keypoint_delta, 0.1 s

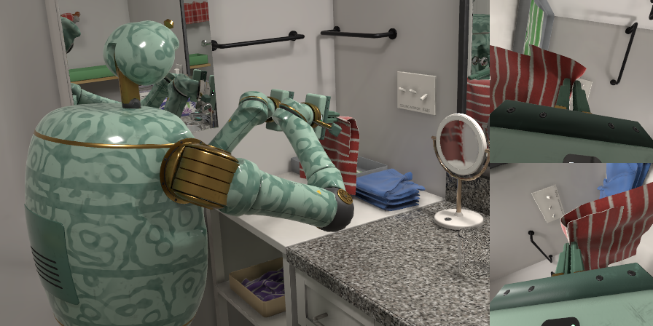R 211 354 1597, 59 21 78, -21 97 -11, 2. L 133 361 1725, 64 24 73, 21 -97 13, 8. Base. Camera 1508, -2 28 96, 100 7 0

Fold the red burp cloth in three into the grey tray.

R500500500499503500501494501 L500500500500503499501495500 B500500500
